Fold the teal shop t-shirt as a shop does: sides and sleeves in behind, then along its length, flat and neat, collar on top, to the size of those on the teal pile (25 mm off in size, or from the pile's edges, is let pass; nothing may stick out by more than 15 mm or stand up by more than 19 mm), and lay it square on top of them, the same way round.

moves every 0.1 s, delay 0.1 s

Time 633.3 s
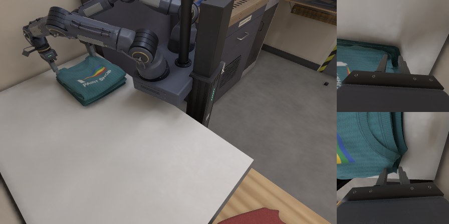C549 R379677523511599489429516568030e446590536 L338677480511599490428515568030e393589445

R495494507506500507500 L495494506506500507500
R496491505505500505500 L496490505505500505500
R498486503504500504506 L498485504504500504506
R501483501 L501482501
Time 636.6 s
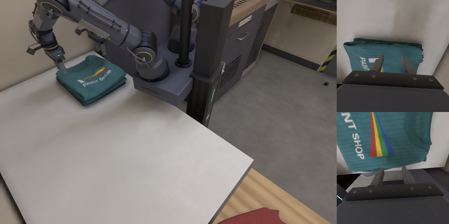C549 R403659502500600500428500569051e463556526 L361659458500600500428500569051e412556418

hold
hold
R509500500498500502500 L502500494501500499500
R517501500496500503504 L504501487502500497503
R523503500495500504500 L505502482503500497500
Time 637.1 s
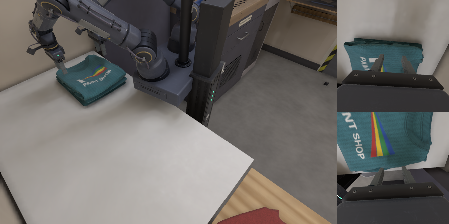C549 R404659501499600499428500569051e464555527 L361659458501600500428500569051e412556417

R525504500495500505506 L505503481504500497500
R527505499495499505500 L505505480504500496500
R528505499494500505500 L505506478504500496500
R527507499494500505500 L506507478504500496500
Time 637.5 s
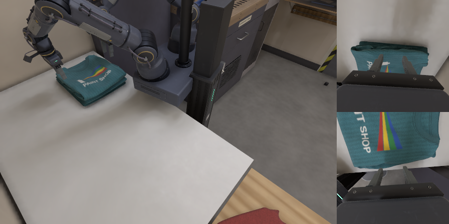C549 R414661501492599492427500569057e470549531 L363660449506600505428500569054e414557411

R525508499495500505503 L506508480504500497500
R523510498495500505500 L506509483504500497500
R520510498495500504500 L506510485504500497503
R515511497496500504500 L506511488503500497500
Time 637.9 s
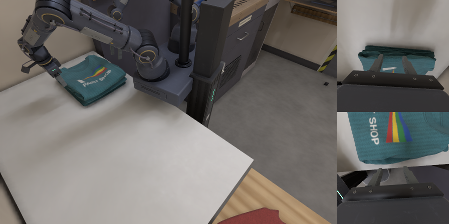C549 R424665500485598484428500569060e475545535 L365664441511599512428500569054e414560405

R511512496496500504500 L506512491502500497500
R509513496497500503500 L506512494502500498500
R507513496497500502500 L506513496502500498500
R506514496498500502500 L506514496
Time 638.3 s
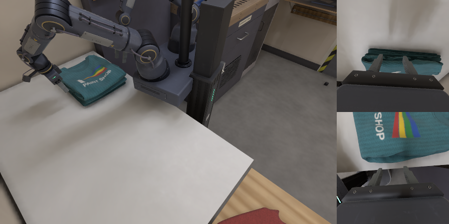C549 R429670498480596479428500569060e473546535 L367670436515598515428500569057e413563402

R505515497498500502500 L505514496501500499500
R505515497 L504514498502500499500
R503514498498500501500 L503514499
R502512499 L502512499
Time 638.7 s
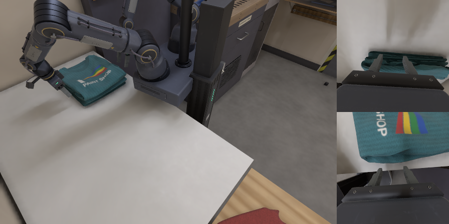C549 R431676497477594476428500569060e469550533 L368676435518597518428500569057e412567400

R502510500499500501500 L502509500
R502506500 L502505500500500500500
hold
hold
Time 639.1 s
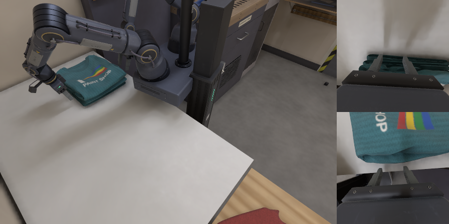C549 R431681496476594474428501569060e466553532 L369681435518597518428500569057e410570399

hold
hold
hold
R500499500
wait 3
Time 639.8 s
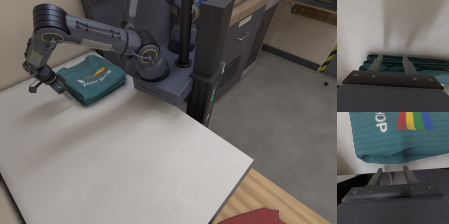C549 R431681496476594475428501569060e466553532 L369681434518597518428500569057e410570399

R500500499 L501499501
R499500498501500500500 L502499502
R498499496 L503499503
R497499496 L503499503
R497499496 L503499503
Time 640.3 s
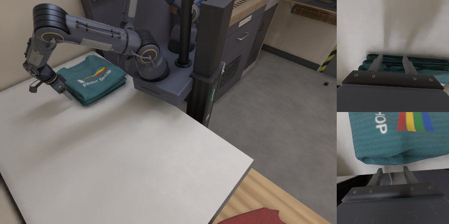C549 R430681495477594475428500569060e465553530 L369681435518597518428500569057e410570399

R497499496 L503499503
R497499496 L504499502
R497500496 L504499502
R498500496 L504499502
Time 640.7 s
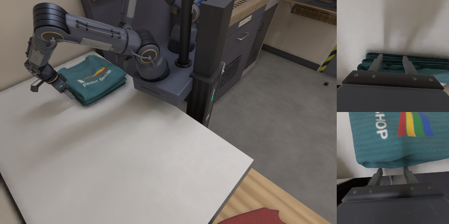C549 R428681494477594475428500569060e465554529 L370681436518597518428500569057e410570400

R498499496 L503499503
R497499496 L503499503
R497499496 L503499503
R497499495 L503499502
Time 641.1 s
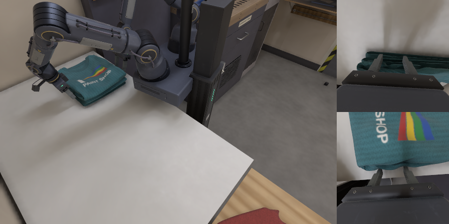C549 R426681492477594475428500569060e464554528 L371681437518597518428500569057e410569400

R497499495 L503499502
R497500496 L503499503501500500497
R497500496 L504498503
R497499496 L504499503
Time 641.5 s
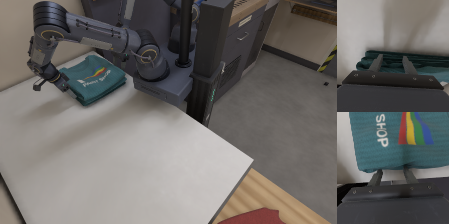C549 R425681490477594475428500569060e464555527 L372681438518597519428500569057e410569400

R498499496 L503499502500500500496e500501498
L502499501499500500509e499502498
hold
hold
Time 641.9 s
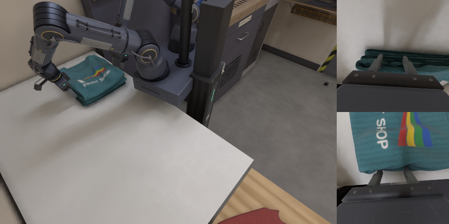C549 R423681488477594475428500569060e463555526 L373681439518597519428500569053e410569400

hold
R501500500
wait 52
L500496499
L499493497500500501500
L498490497499499502500
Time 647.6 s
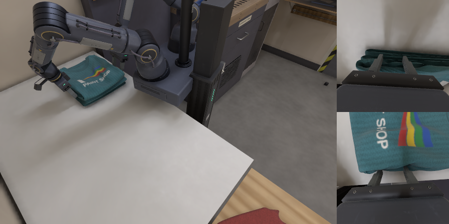C549 R423681489477594475428500569060e463555526 L373680439518597518428500569056e410569400

L499489498
L500488499498500502500
L500486500
L503483503498500502500
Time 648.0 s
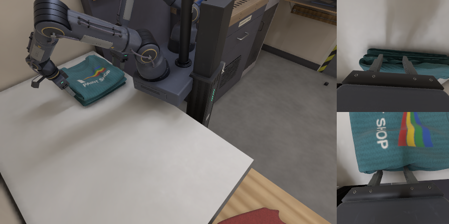C549 R423681489477594475428500569060e463555526 L372676437516597517427500568056e413565400

L505481506498500502497
L507483509498500502500
L509486512498500502500
L512490516498500502500
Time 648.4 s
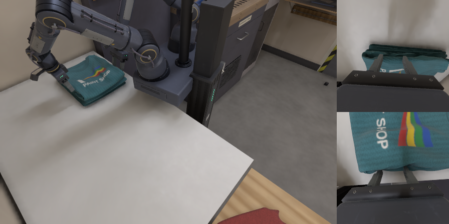C549 R423681489477594475428500569060e463555526 L373669440513598514427500569056e416559402

L516494521
L520497526499500501500
L524498532498500501500
L525498533
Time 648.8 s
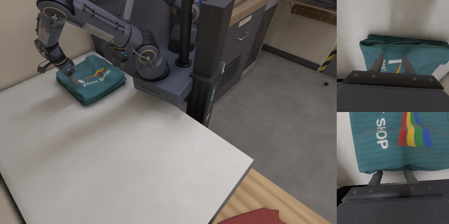C549 R423681488477594475428500569060e463555526 L379667448511599512427499568053e418555406

L526498534499500501496
L524499531
L524499530
L523501528
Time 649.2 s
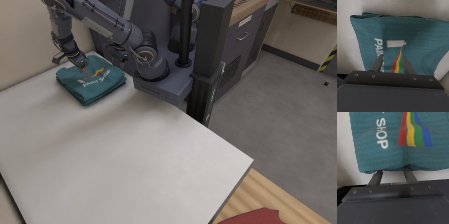C549 R423681489477594475428500569060e463555526 L390666462509599510427500569053e418551414

L522502527
L519503523500500500497
L515503518
L510504511
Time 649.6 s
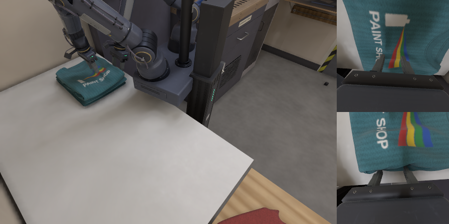C549 R423681489477594475428500569060e463555525 L398667473509599510427500568046e416551420

L505505505
L504507503
L503508502
L503509502
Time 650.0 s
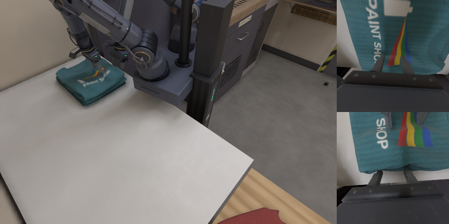C549 R423681489477594475428500569060e463555525 L401670476509599510427500568046e414552424

L502510502
L502510501
L501508501
hold
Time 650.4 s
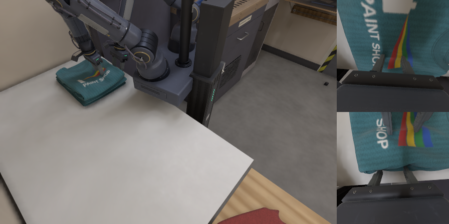C549 R423681489477594475428500569060e463555525 L402674477509599510427500568046e412554426

hold
hold
hold
L501500499
L502502499500501500500
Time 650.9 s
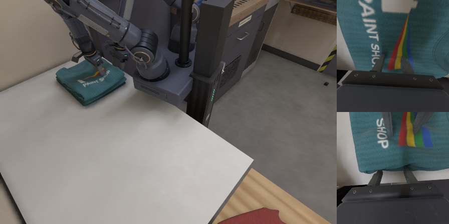C549 R423681489477594475428500569060e463555525 L402675477509599510427500568046e411555426

L502503499
L502503500
L501503501
L501503501
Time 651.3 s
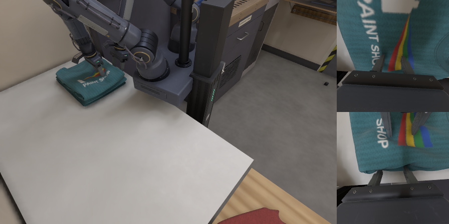C549 R423681489477594475428500569060e463555525 L402677477510599510428500569046e410556426

L501503501
L502502501
L502502500
L501502500
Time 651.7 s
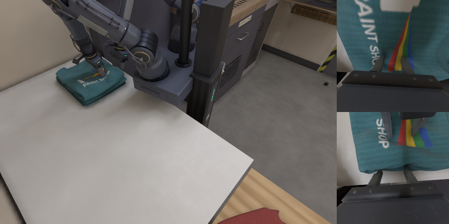C549 R423681489477594475428500569060e463555525 L402678477510599510428500569046e410556427

hold
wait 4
L502499500
L502496500
L502494501501500499500
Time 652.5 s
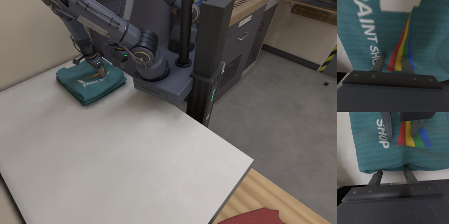C549 R423681489477594475428500569060e463555525 L402679477510599510428500569046e409557427

L502494501
L501494500501500499500
L502493500
L502493500501500499500
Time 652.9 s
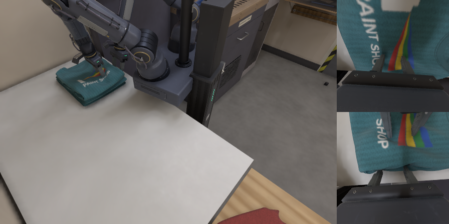C549 R423681489477594475428500569060e463555525 L402676477511599511428500569046e410556425

L503493501502500499500
L503494501
L504494501501500499500
L504494501501500498500
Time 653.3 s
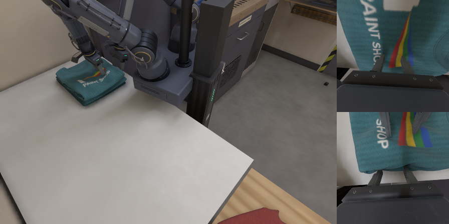C549 R423681488477594475428500569060e463555525 L403674477512598513427500569046e412555423

L505494501502500498500
L505495501
L506496501502500499500
L506496501
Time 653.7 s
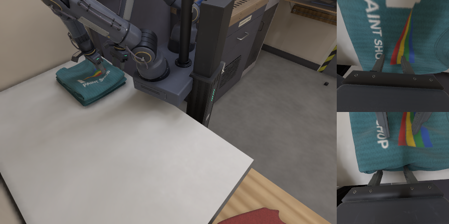C549 R423681488477594475428500569060e463555525 L404672477515598515428500569046e413554421

L506496501501500499500
L506495502502500498503
L507497502
L507499501501500499500
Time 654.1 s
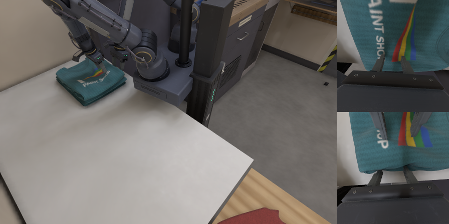C549 R423681489477594475428500569060e463555525 L406670478517597518427500569046e414554419

L507499502501500499500
L507499502502500498500
L507499502
L507499502502500499500
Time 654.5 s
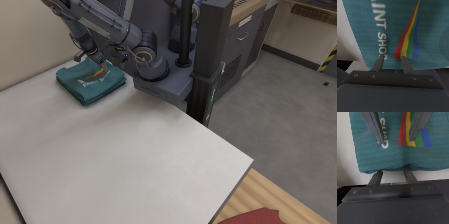C549 R423681489477594475428500569060e463555525 L409670478519596520427500569049e414554418

L507499502502500499500
L507500502
L508500502501500499500
L508500502501500499500
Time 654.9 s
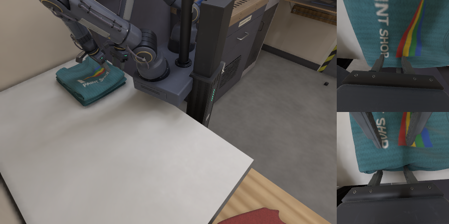C549 R423681488477594475428500569060e463555525 L411670479520595522427500569049e414554418

L507500501501500499500
L507501502501500499500
L506501502
L505502502
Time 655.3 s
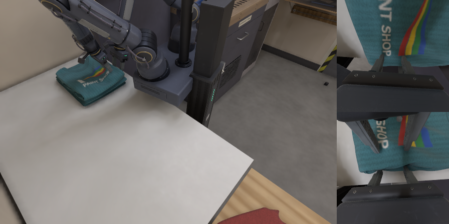C549 R423681489477594475428500569060e463555525 L414670480522595523427500569049e413555417

L505503502
L504504502500500499500
L503505502
L502505501
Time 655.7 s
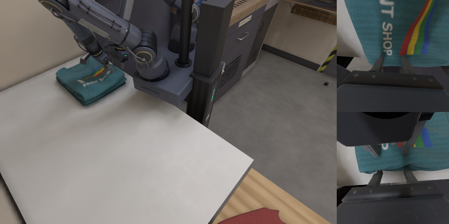C549 R423681489477594475428500569060e463555525 L416672480523595523427500569049e412556418

L503505501
L503505501
L502505501
L501505501
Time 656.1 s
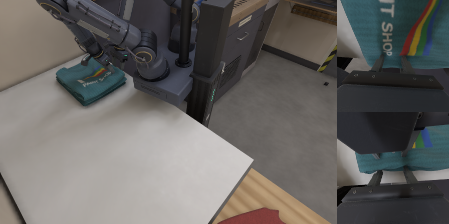C549 R423681489477594475428500569060e463555525 L416674481523594524427500569049e411557420

L501505501
L501505501
L501504500
hold
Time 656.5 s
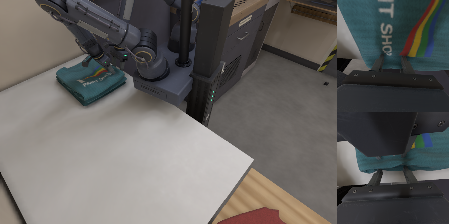C549 R423681489477594475428500569060e463555525 L416677481523594524427500569049e409559421

hold
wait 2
L502501501500500501500
hold
L501501500
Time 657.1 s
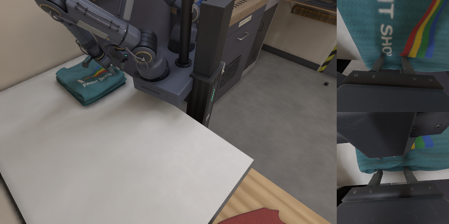C549 R423681489477594475428500569060e463555525 L416677481522595524428500569049e409559421

L501501500
L501502501
hold
hold
hold
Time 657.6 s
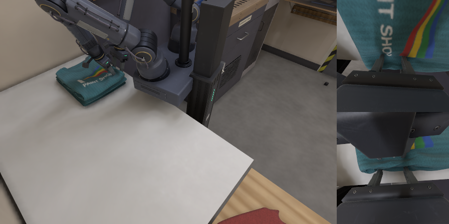C549 R423681489477594475428500569060e463555525 L416678481522595524427500569049e409559421

L502502501
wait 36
R503500503
R505500506
R506499508
R506499509
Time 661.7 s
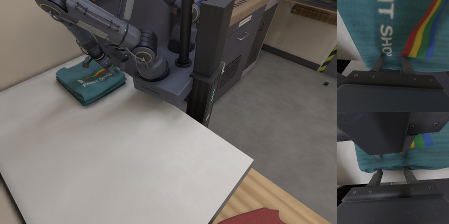C549 R424681490476594475428500569060e463555526 L416678481522595524427500569049e409559422

R505499509501500500500
R503500509501500499500
R499500511501500499500
R495499514501500499500
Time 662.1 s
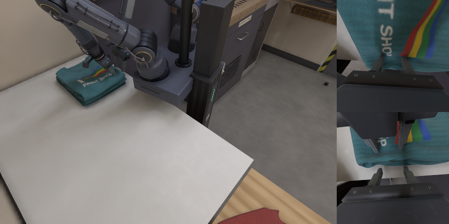C549 R426681493477594476428500569060e464554529 L416678481522595524427500569049e409559422

R490499518502500499500
R486499521502500498500
R483500521502500498500
R482500521502500498500
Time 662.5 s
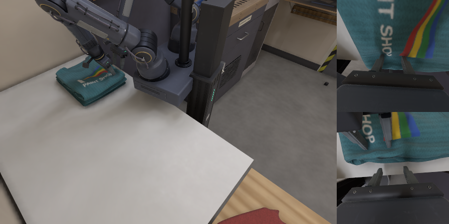C549 R421681500479595478427500569060e464556535 L416678481522595524427500569049e409559422

R481499520502500498500
R480499519502500499500
R480499517502500499500
R481499513
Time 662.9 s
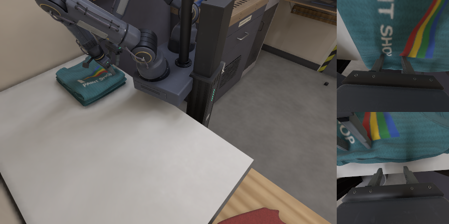C549 R413681509482597481428500569060e462559542 L416678481522595524427500569049e409559422

R486499508
R490500503
R493500499
R494499497
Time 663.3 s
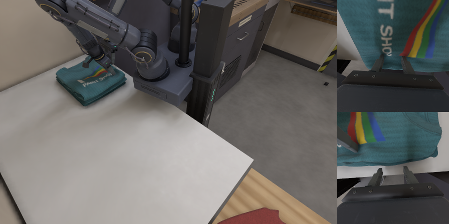C549 R406681513483597482427500569060e461563545 L416678481522595523427500569049e409559422

R496499496
R496499496
R497499496
R498499497
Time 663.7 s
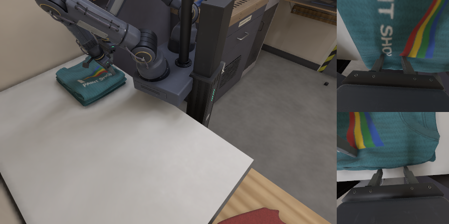C549 R404681512483597482427500569060e460564544 L416678481522595524427500569049e409559422

R499499498
R499500498
R499500498
hold
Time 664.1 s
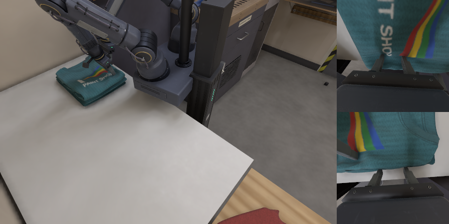C549 R403681510483597482427500569060e459564543 L416678481522595524427500569049e409559422

R500499499
hold
hold
hold
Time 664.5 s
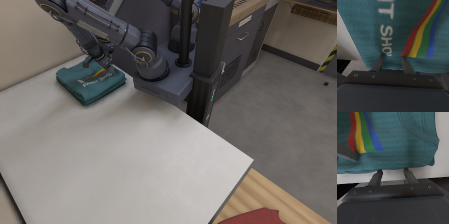C549 R402681510483597482427500569060e459564543 L416678481522595524427500569049e409559422

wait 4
R503499502 L501499500
R504499503501500499500 L501496500500500501500
R505498504 L501493500499500501500
R504496503 L500491499499500502500
R504495503501500499500 L499489498498500502500
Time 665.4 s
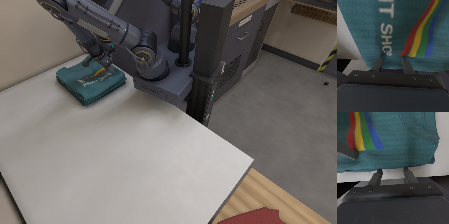C549 R403680511484597483427500569060e459564543 L416676481521595523427500569049e410557421

R504494502 L498488497498500502500
R504491500502500499500 L495487495497500502500
R504487498502500498497 L492486492497500503500
R505484496503500497500 L487486489496500504500
